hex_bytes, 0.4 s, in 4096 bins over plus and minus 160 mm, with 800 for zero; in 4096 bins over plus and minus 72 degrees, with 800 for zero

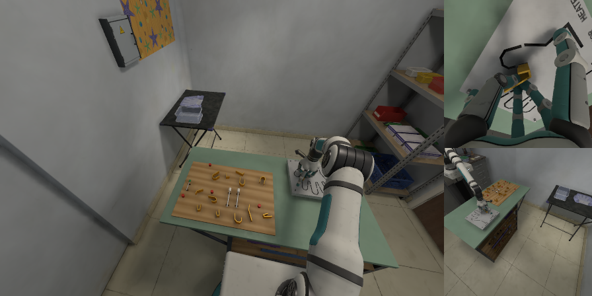R 511 820 603, 4 100 -1, 92 -4 -40, 1, tips 0 -6 146, 90 -29 145, 5 7 146, -6 8 147, -89 -29 145. Base. Head 11 44. Camera 1714, 0 70 72, 100 0 0

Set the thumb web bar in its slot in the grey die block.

8017FE87C800800800F41800800800800800800800800800800800800800800800800800800800800
